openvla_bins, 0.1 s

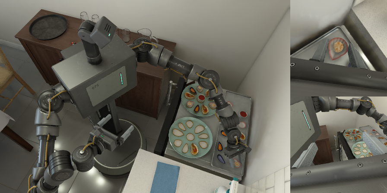R -108 112 920, 55 -55 63, 84 35 -43, 110. L 515 377 1225, 26 90 35, -91 35 -22, 47. Base. Camera 1256, 0 -54 -84

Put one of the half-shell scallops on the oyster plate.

128 128 128 128 128 128 255 117 118 129 128 120 116 100 128 128 128
